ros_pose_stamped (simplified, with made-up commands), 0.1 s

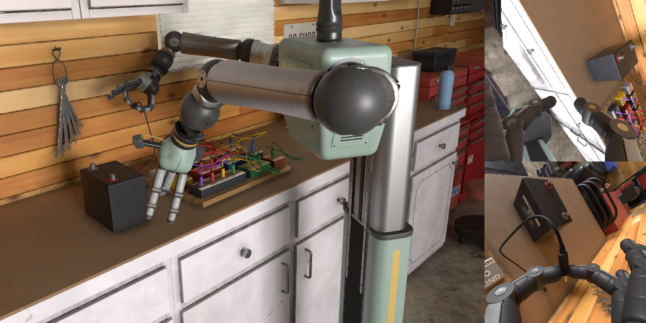R 524 -538 288, 56 60 -58, 76 -8 65, 5, tips 0 -13 128, 23 78 145, 0 10 130, -23 78 145. L 501 113 260, 33 -52 -79, -15 -85 50, 23, tips 0 21 145, 23 -98 133, 0 -20 147, -23 -103 129. Base. Camera 576 1126 658, -24 -91 -33, -97 26 -2
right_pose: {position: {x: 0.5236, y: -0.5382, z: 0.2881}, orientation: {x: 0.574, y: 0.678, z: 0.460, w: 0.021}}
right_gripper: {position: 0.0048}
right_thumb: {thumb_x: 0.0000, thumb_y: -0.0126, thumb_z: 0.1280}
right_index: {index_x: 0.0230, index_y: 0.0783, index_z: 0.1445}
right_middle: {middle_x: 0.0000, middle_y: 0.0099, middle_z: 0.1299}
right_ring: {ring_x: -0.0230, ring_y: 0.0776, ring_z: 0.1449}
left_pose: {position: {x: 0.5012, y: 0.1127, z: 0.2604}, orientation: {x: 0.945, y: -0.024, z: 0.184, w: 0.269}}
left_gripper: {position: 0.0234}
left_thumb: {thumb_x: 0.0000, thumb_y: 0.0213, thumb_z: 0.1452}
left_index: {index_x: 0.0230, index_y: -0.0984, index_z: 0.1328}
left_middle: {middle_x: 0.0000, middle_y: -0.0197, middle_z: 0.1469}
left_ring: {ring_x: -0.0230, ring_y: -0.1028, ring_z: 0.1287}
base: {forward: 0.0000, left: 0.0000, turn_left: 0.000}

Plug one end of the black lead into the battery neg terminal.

right_pose: {position: {x: 0.5295, y: -0.5231, z: 0.3474}, orientation: {x: 0.577, y: 0.610, z: 0.543, w: -0.008}}
right_gripper: {position: 0.0000}
right_thumb: {thumb_x: 0.0000, thumb_y: -0.0053, thumb_z: 0.1238}
right_index: {index_x: 0.0230, index_y: 0.0780, index_z: 0.1446}
right_middle: {middle_x: 0.0000, middle_y: -0.0031, middle_z: 0.1221}
right_ring: {ring_x: -0.0230, ring_y: 0.0772, ring_z: 0.1451}
left_pose: {position: {x: 0.5012, y: 0.1128, z: 0.2603}, orientation: {x: 0.945, y: -0.024, z: 0.184, w: 0.270}}
left_gripper: {position: 0.0242}
left_index: {index_x: 0.0230, index_y: -0.1026, index_z: 0.1287}
left_middle: {middle_x: 0.0000, middle_y: -0.0208, middle_z: 0.1461}
left_ring: {ring_x: -0.0230, ring_y: -0.1029, ring_z: 0.1285}
base: {forward: -0.0001, left: 0.0000, turn_left: 0.000}
